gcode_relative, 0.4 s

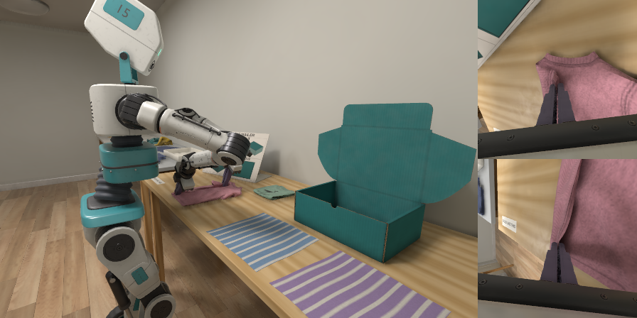R 248 50 22, -2 71 -71, 2 -71 -71, 3. L 497 35 26, -2 47 -88, 1 -88 -47, 4. Base. Camera -98 -1043 405, 52 83 -20, 84 -54 0

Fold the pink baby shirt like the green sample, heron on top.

T1 G91 G1 X0.4 Y1.2 Z1.0 A0.0 B0.0 C0.0 S17.7
T2 G91 G1 X-0.3 Y0.7 Z0.1 A-0.1 B0.0 C0.5 S19.1
